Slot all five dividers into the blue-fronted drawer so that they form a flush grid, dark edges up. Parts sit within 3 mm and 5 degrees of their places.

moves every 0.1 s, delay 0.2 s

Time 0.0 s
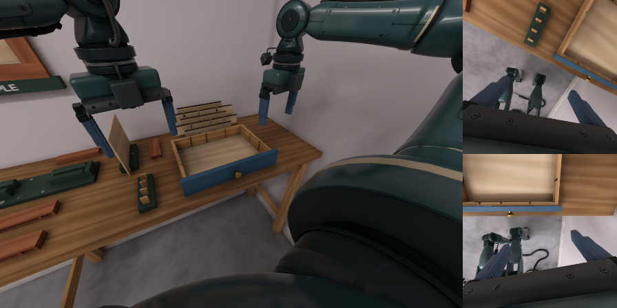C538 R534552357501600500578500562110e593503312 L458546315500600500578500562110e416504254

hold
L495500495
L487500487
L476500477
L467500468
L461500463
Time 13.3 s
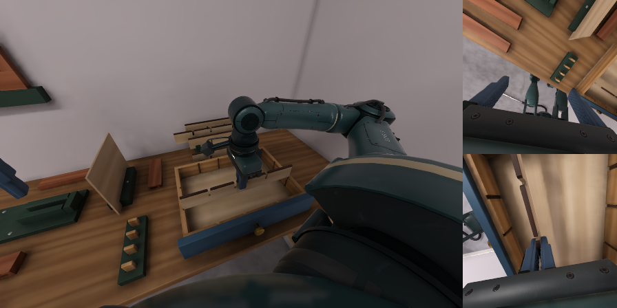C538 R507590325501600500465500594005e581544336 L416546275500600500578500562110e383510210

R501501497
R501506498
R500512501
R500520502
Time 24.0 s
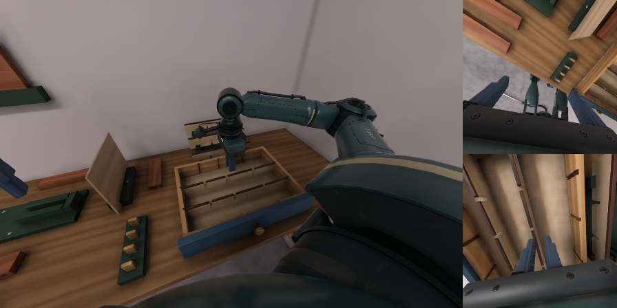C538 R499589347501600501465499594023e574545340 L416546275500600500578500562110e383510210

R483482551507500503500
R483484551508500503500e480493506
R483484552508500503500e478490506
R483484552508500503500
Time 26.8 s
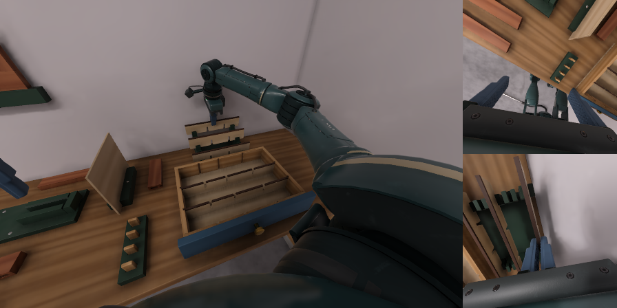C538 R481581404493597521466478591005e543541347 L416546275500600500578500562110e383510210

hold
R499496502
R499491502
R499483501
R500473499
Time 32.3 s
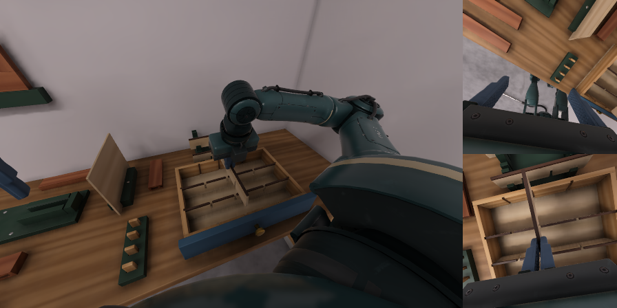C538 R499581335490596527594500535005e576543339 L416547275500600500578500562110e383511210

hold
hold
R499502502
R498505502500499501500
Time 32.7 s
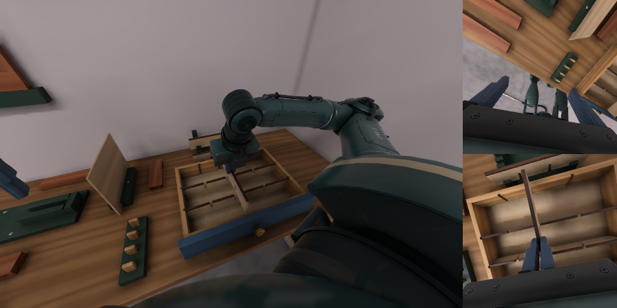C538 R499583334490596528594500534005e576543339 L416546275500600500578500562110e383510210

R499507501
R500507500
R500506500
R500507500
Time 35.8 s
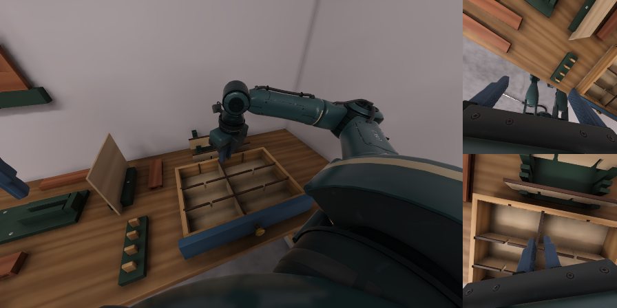C538 R494585352485598513565500576016e577545338 L416546275500600500578500562110e383510210

R490491550499450490500
R490491551500452491500
R490493552502459492500
R491497547502471494500
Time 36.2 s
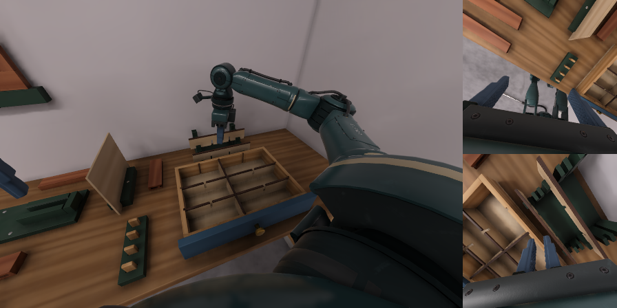C538 R489580375495600498493501600016e559542345 L416546275500600500578500562110e383510210

R493505534502484496500
R496509519502494498500
R499506508
R500502503501500500500
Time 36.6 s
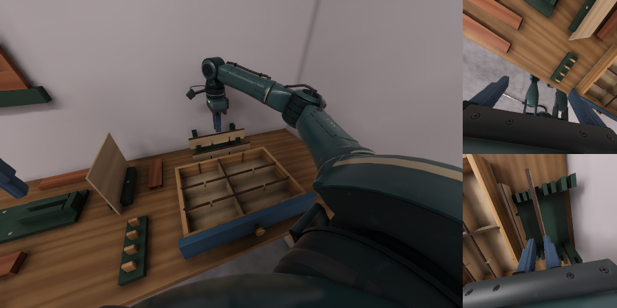C538 R487581389501600498465502594016e547540346 L416546275500600500578500562110e383510210

hold
hold
R500507500
R500513500
R501519500e504504500
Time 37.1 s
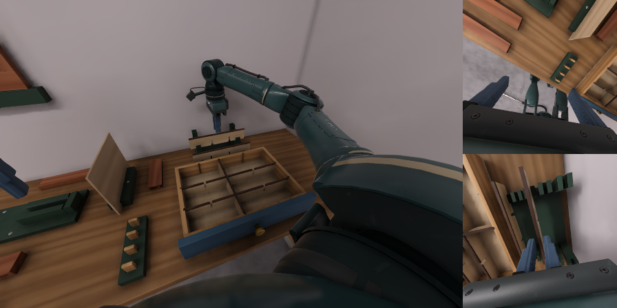C538 R486582390501600499465501594016e545541346 L416546275500600500578500562110e383510210

R500519500
R500517500
R500514500
hold
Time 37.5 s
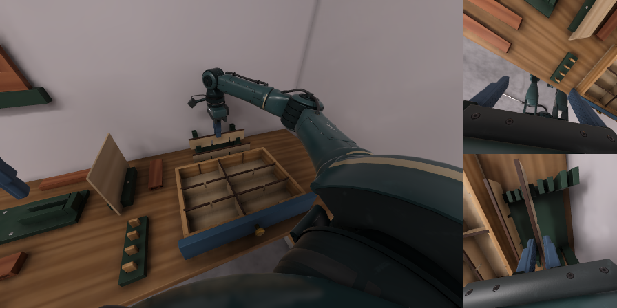C538 R486589390501600500465501594016e546543346 L416547275500600500578500562110e383511210

hold
R500500500
R500500500500500500484
hold
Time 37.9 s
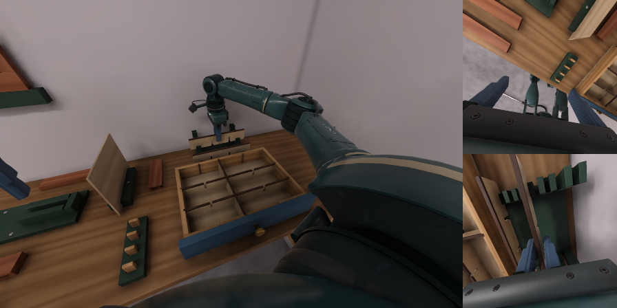C538 R487593390501600500465501594016e547545346 L416547275500600500578500562110e383511210

hold
R500500501
hold
hold
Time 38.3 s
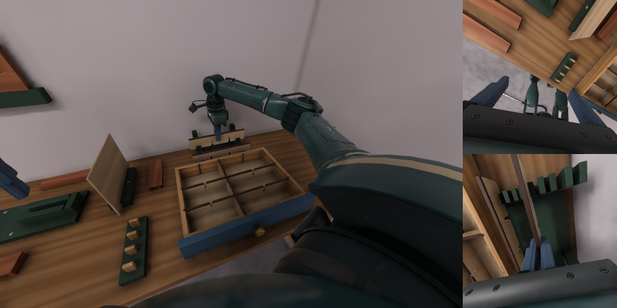C538 R487593390501600499465501594005e547545346 L416547275500600500578500562110e383511210

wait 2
R500492501
R501483500
R504475494501503500500
R510474486500508500500
R519481475500519500500
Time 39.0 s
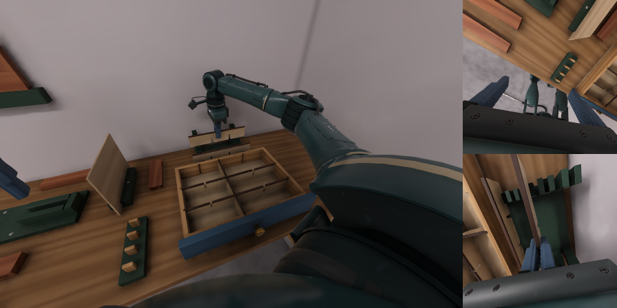C538 R487587389501600500467501594005e547543346 L416547275500600500578500562110e383511210

R527490465500531500500
R532497460499541500500
R532500459499546501500e544501488
R532502459499548500500e543500484
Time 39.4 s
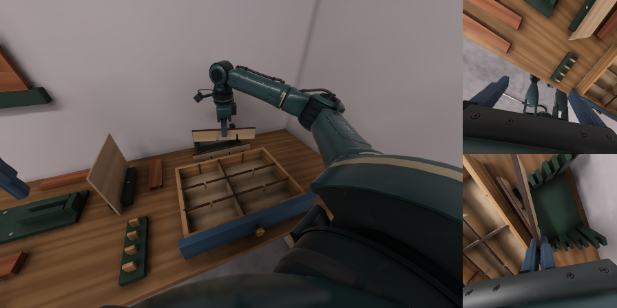C538 R495581379501600501498499600005e558542345 L416547275500600500578500562110e383511210

R532503458499549500500e541499482
R532503458499549500500
R531503459499547500500
R530505460499538500500
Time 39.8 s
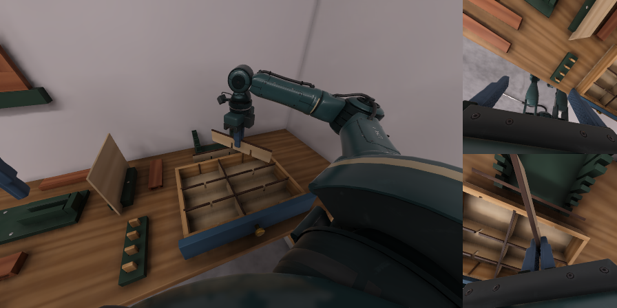C538 R509582362500600501563499578005e576543339 L416547275500600500578500562110e383511210

R528508463499528500500
R521511474499517500500
R511513485
R504509494499502500500
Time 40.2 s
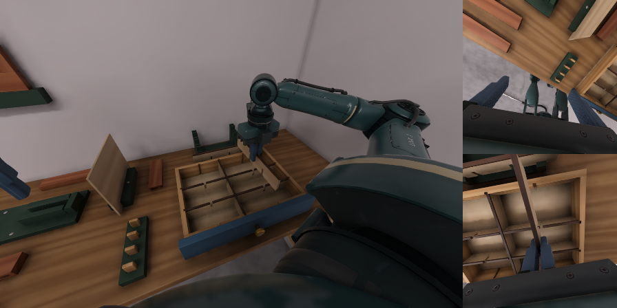C538 R522585345500600501593499537005e593542327 L416547275500600500578500562110e383511210

R501504498
hold
hold
R500504500
R500508500
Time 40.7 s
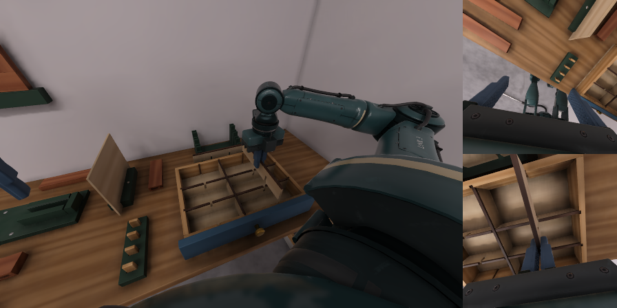C538 R523587343500600500594500535005e595542326 L416547275500600500578500562110e383511210

R500508501
R500507501
R500507500
R500507500
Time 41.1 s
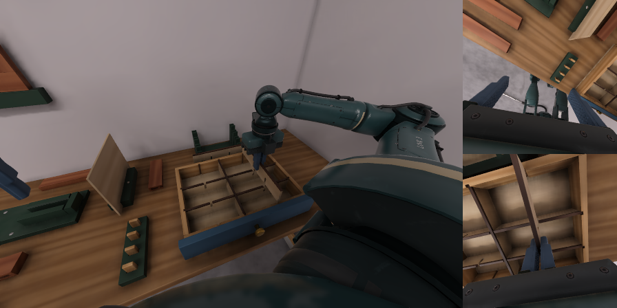C538 R523590344500600500594500535005e595543325 L416547275500600500578500562110e383511210

R500510500
R500515500
R500519500
R500521500
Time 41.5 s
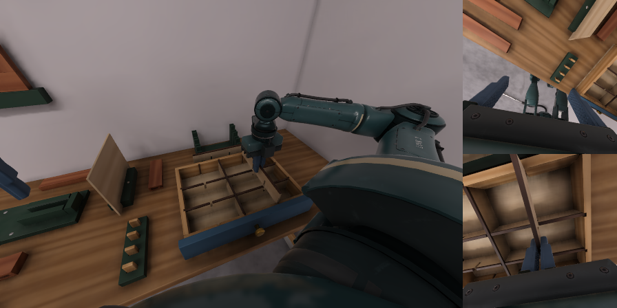C538 R523593344500600500594500535005e595543325 L416547275500600500578500562110e383511210

R500520500
R500516500
R500511500
R500507500
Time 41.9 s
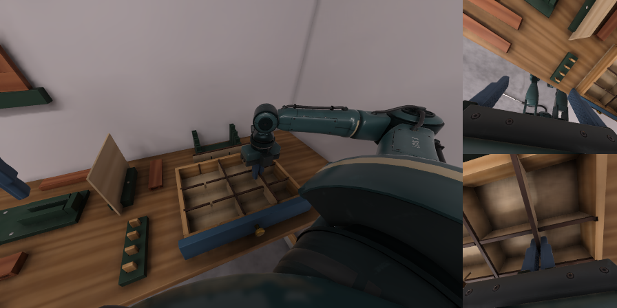C538 R523602344501600500594499535005e596544325 L416547275500600500578500562110e383511210

hold
hold
hold
R500501500500500500511
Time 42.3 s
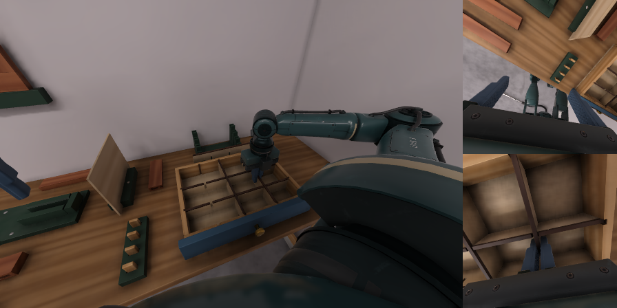C538 R523605344501600500594499535005e595544325 L416547275500600500578500562110e383511210

hold
hold
hold
hold
hold
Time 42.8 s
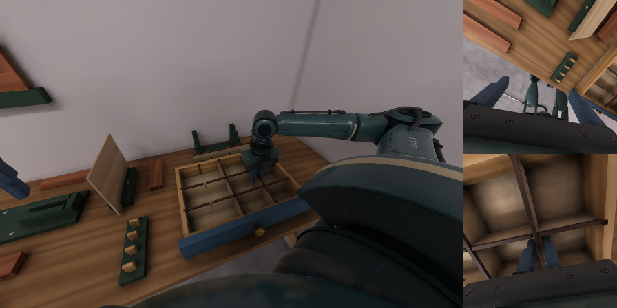C538 R523605344501600500594499535016e595544325 L416547275500600500578500562110e383511210

hold
R500498500
R500488500
R499477501
R495469505500504500500
R490466510500511500500
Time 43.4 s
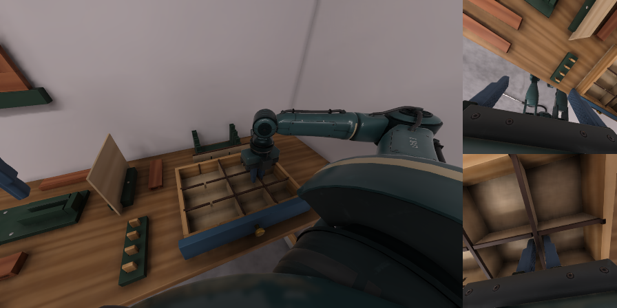C538 R523603344500600500594500535016e596544325 L416547275500600500578500562110e383511210

R481473520500527500500
R474483528500542500500e471500524
R470491532500550500500e467500524
R470494532500552500500e467500521
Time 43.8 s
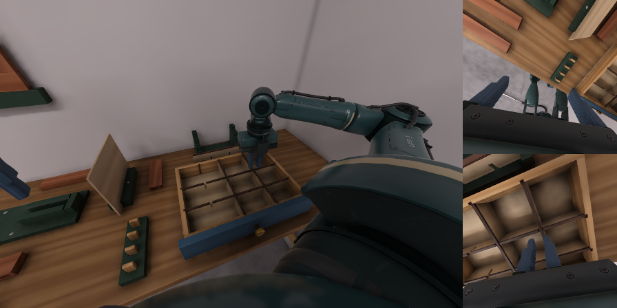C538 R518590348500600500599500517016e591544329 L416547275500600500578500562110e383511210

R471497531500553500500
R471498531500552500500
R469499532500549500500
R469501532500543500500
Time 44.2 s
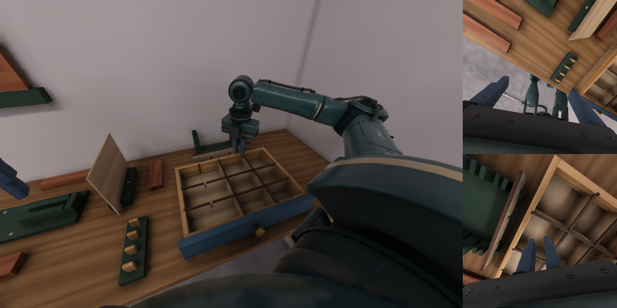C538 R504587363501600500578499438016e573544340 L416547275500600500578500562110e383510210

R476506525501529500500
R486510516501514500500
R494509508
hold
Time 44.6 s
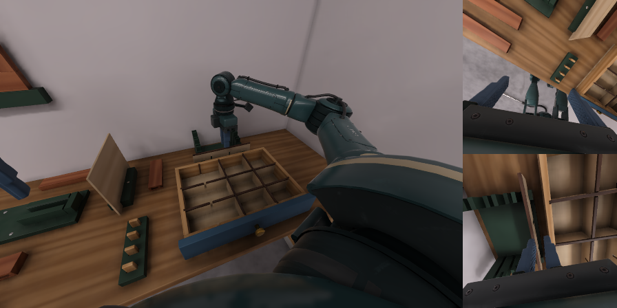C538 R493589374501600499537499407016e560545344 L416547275500600500578500562110e383511210

hold
hold
R500506500
R500513500
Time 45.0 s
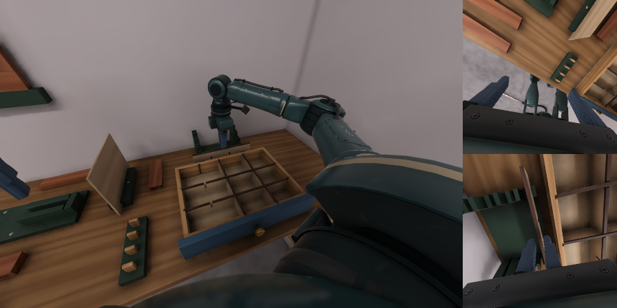C538 R492590376501600499535499406016e560546344 L416547275500600500578500562110e383511210

R500518500e503503499
R500519500e503502499
R500517500
R500513500
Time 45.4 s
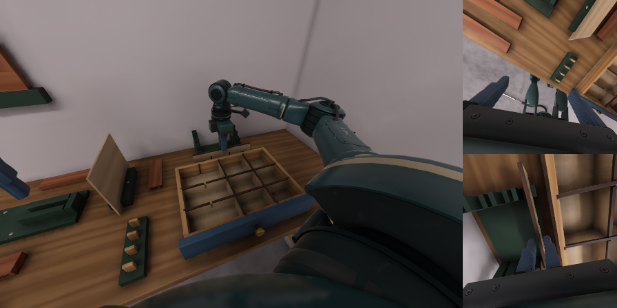C538 R492595376501600500535499406016e560547344 L416547275500600500578500562110e383511210

R500507500
hold
hold
R500500500500500501484
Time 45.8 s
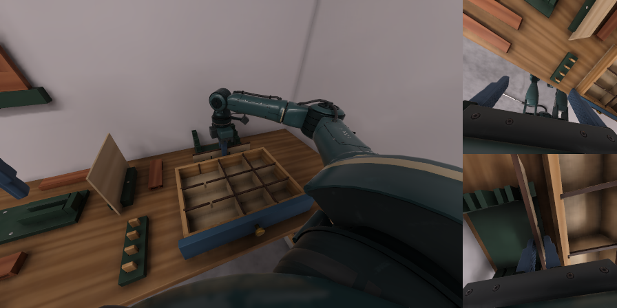C538 R492600376501600500535499407016e560548344 L416546275500600500578500562110e383510210

hold
hold
hold
hold
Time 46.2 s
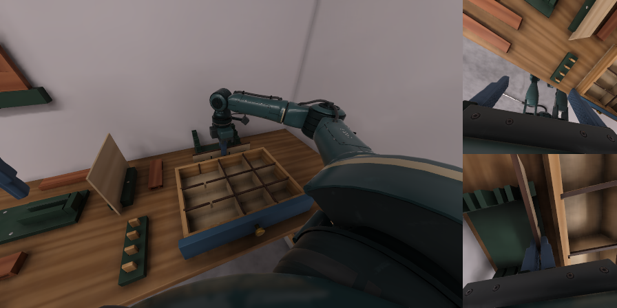C538 R492600376500600500536500407006e561548344 L416547275500600500578500562110e383510210

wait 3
R500491500
R500481498500499500500
R497472489501493500500
R495471477500484499500
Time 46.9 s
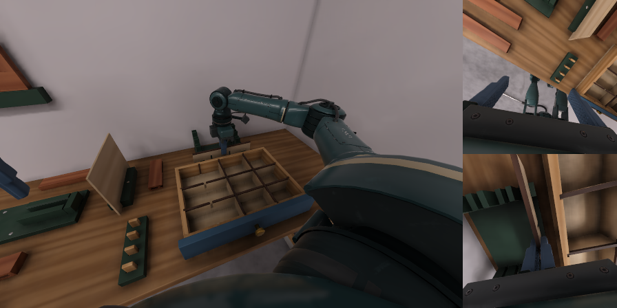C538 R492597375500600500536500407005e561547344 L416547275500600500578500562110e383510210

R492476465500469499500
R491485458500456500500
R490491454500449500500
R490494454499448500500e497496501
